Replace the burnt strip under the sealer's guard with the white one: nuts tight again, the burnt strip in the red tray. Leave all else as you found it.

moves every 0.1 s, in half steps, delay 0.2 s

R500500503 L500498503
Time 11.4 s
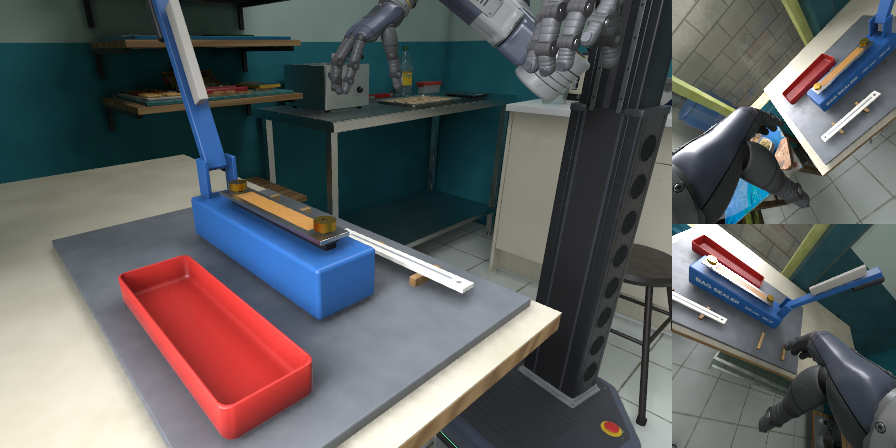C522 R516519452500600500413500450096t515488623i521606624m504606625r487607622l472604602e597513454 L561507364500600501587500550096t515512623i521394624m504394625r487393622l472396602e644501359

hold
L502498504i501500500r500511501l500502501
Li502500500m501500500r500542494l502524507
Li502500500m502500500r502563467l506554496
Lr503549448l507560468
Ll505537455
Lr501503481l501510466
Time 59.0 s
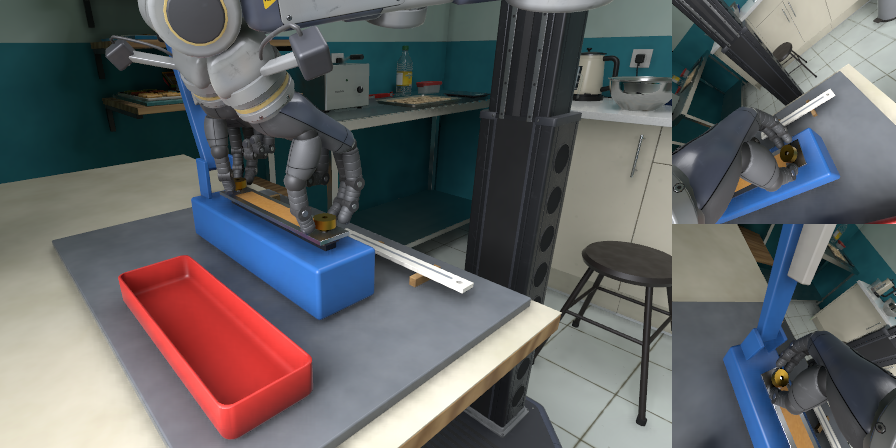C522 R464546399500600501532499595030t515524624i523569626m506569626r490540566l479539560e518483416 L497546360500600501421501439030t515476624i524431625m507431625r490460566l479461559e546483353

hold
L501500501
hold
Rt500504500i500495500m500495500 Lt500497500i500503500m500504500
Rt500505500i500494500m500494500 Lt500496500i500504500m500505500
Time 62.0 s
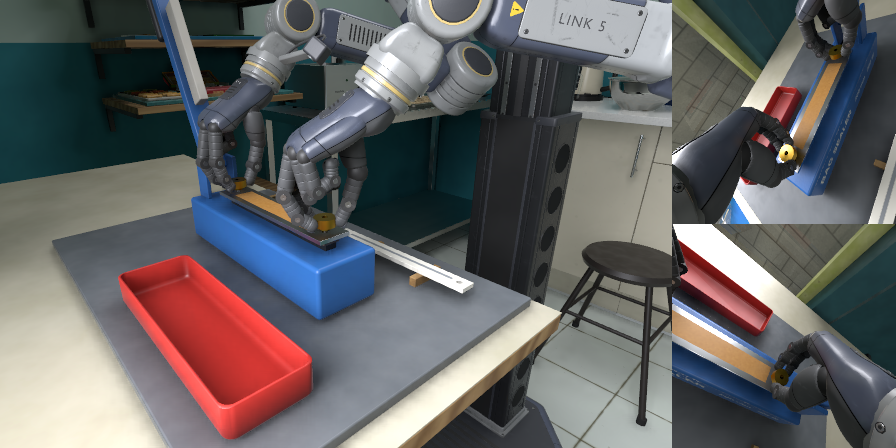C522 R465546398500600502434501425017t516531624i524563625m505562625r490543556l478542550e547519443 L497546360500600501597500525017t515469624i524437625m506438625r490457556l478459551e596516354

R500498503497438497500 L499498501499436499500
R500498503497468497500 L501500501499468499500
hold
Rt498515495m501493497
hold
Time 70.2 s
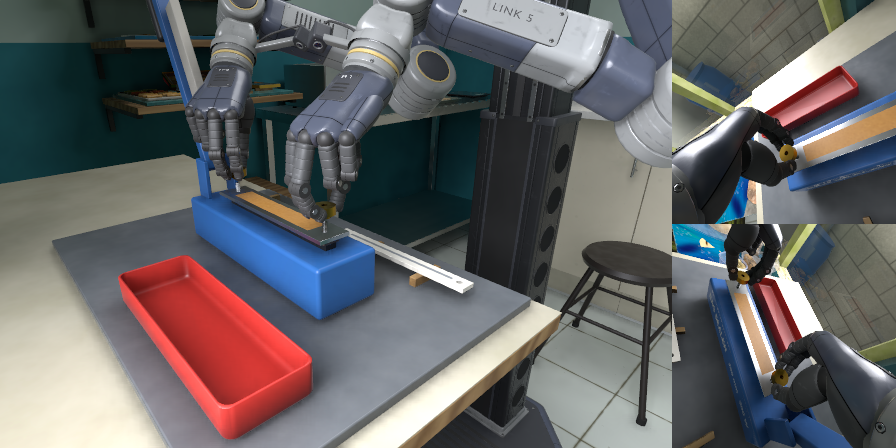C522 R466541399500600500485500401017t515530624i523563625m506562625r490543556l478542551e537517437 L498541359500600500567500574017t514469625i524438626m506437625r490457556l478458551e586518357

R584494533500520500500e580524558 L555494442500504500500
R584510533500522500500e580530581 L552514448500504500500
R576526530500522500500e568532600 L541534456500504500500
R559550525501524499500e561522604 L529558467500504500500t502488497
R543572519500524500500e577488570 L519578477499506499500t502487496
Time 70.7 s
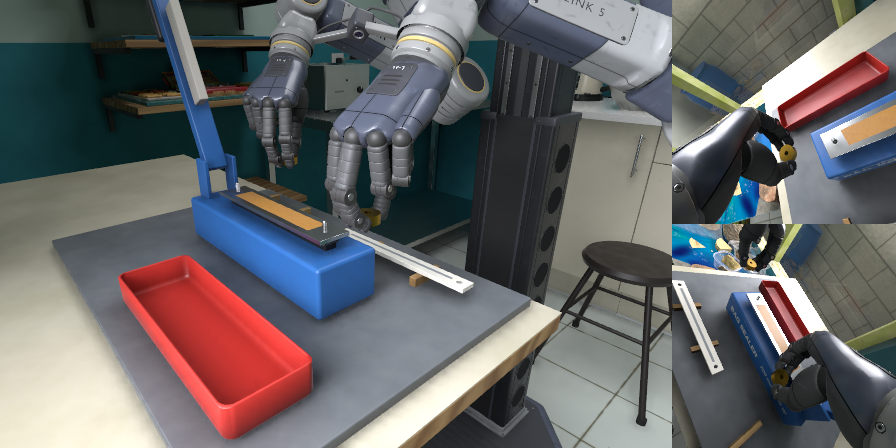C522 R487541406500600500468500405017t515530624i523563625m506562625r490543556l478542551e557524455 L510543345500600500569500572017t514469625i524438626m506437625r490457556l478458551e601520359

R529584513500520500500e587456521 L512582487t503485495i498508497m500507497
R521586509501516499500e577438482 L510576493500502500500t503483495i498509497m500508497
R511568505500512500500e550446467 L506560497500502500500i498510497
R506548503500506500500e525464471 L501542501t502485495i498509497m500507497
R500534503e509480479 L499530504t502486496i498508497
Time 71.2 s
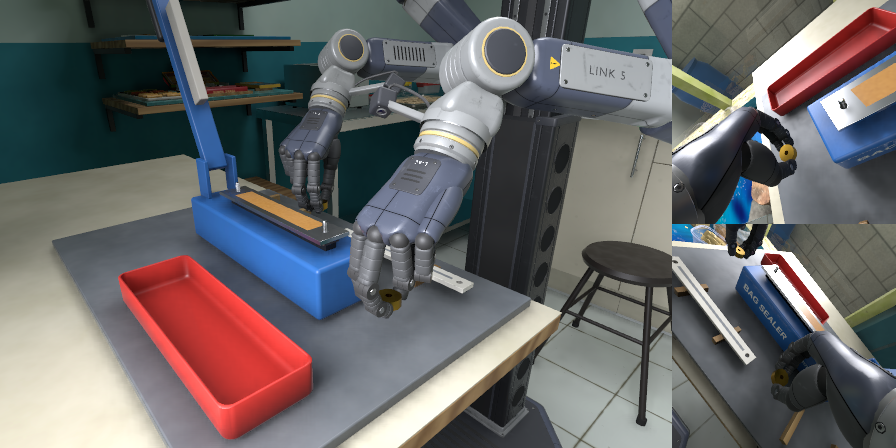C522 R494562409500600500451500413017t515530624i523563625m506562625r490543556l478542551e576514461 L513563341501600500572499570017t515469624i524438625m506437625r490457556l478458551e609525368

R499526504e504488484 L499522504t502488497i498507498m500505498
R499516504e503494491 L502512504
R500504503e500498497
hold
hold
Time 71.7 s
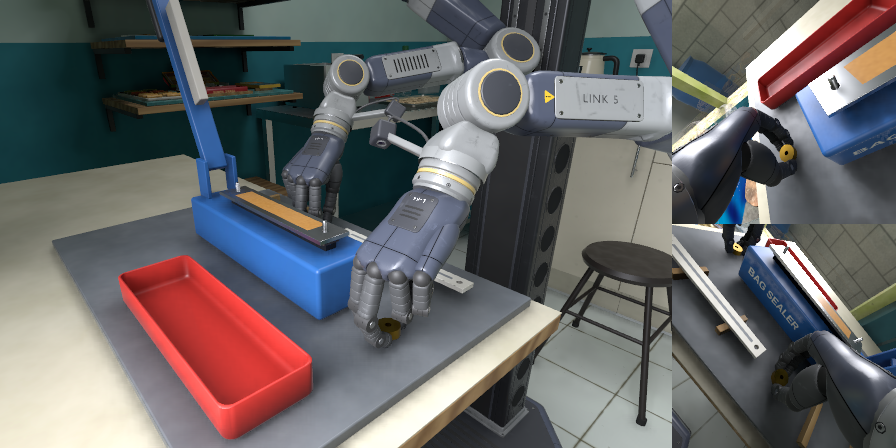C522 R494568409500600500450500413017t515530624i523563625m506562625r490543556l478542551e577511457 L513568341501600500572499570018t515469625i524437626m506437625r490457556l478458551e610526370

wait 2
R500498503 L499498501
hold
R500498500
hold
R500498503
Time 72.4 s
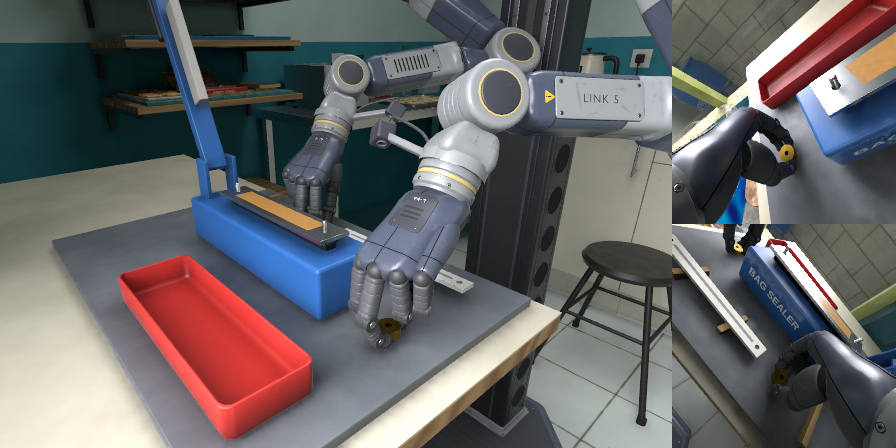C522 R494568409500600500450500413017t515530624i523563625m506562625r490543556l478542551e577511457 L513568341501600500572499570018t515470625i524437626m506437625r490457556l478458551e610526370

hold
Rt500509497i499494498m500495498 Lt500493498i499505499m500503499
Rt500502500i500499500m500499500e504492490 Lt500499500i500501500m500501500
Rt500499500i500501500m500501500 L500498503t500501500i500499500m500499500
Rt500498500i500503500m500503500 Lt500502500i500497500m500497500
Rt500497500i500504500m500504500 Lt500503500i500496500m500496500
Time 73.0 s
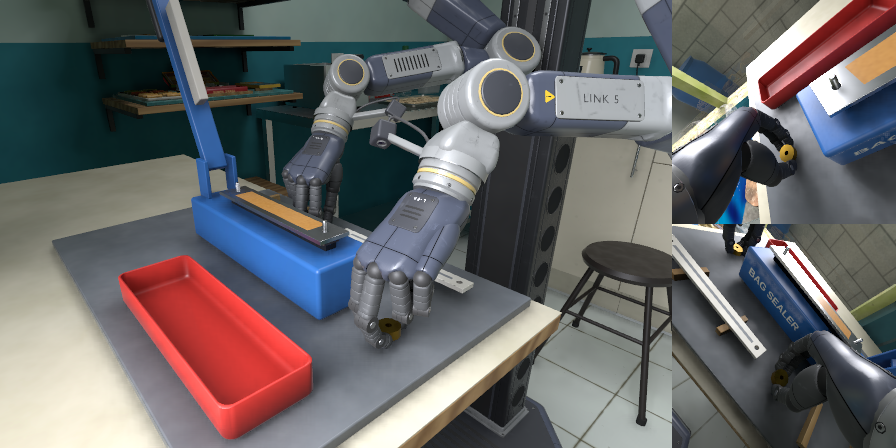C522 R494568409500600500450500413020t515528624i523563625m506562626r490543556l478542551e577510456 L513568341501600500572499570019t515471625i524437626m506436626r490457556l478458551e610526370

R500498503t500495500i500506500m500508500r500499501l500499501 L500498503t500506500i500494500m500494500r500501501l500501501
Rt500487500i500514500m500515500r500499502 Lt500506500i500494500r500503503l500500503
Rt500487500i500513500m500514499r500498506l501498505 Lr500502506l500501504
Rr500499504l501499504 Lr500501504l501503504
Rr500497504l501498504 Lr500500503l501502504
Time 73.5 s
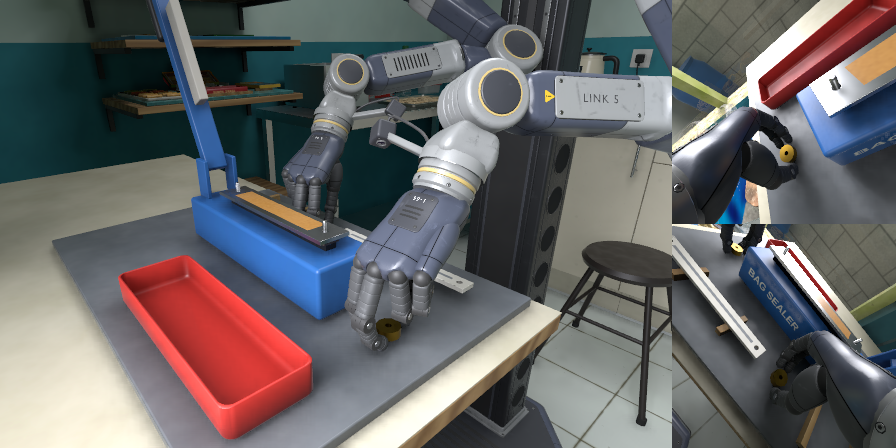C522 R494568409500600500450500413042t515519625i523575625m506575626r490542557l478541552e577510456 L513568341501600500572499570033t515477625i524429626m506429626r490460558l478459553e609526370

Rr500499505l500500504 Lr500500502l501501504
Ri500501500 Lr500500502
R501494501r500501503l500500502e502490489 L500494503r500500502
R501480501e508474471 L500488503r500500502
R500462503500502500500e510458457 L500480503r500500502
